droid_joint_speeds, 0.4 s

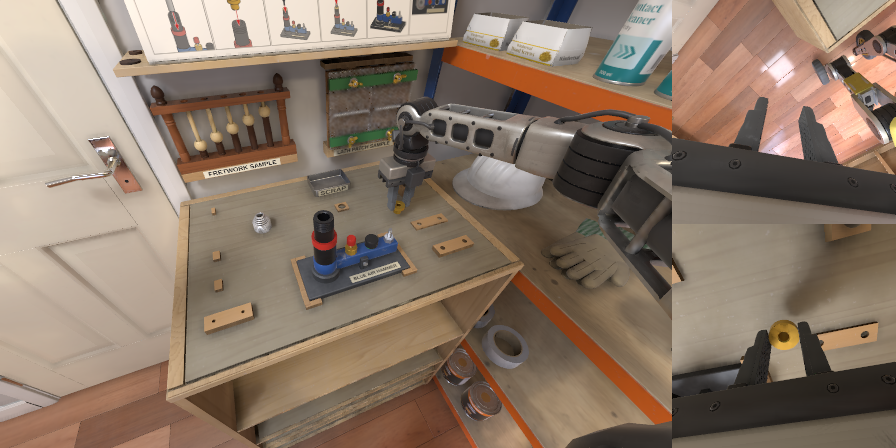R joints 82 35 -91 59 -93 82 16, 571 -281 60, 0 0 -100, 13 -99 0, 31. L joints 125 79 -105 128 107 -101 4, 311 309 239, 0 0 -100, -71 -70 0, 35. Torso joints 473. Base. Head -13 44. Camera 120 -19 470, 70 -16 -69, -23 -97 0

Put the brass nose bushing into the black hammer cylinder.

[0.29, 0.09, 0.09, 0.64, 0.08, 0.34, 0.54, 0.79, 0.00, 0.00, 0.00, 0.00, 0.00, 0.00, 0.00, 0.68, 0.000, 0.000, 0.000, 0.000, 0.00, 0.00]
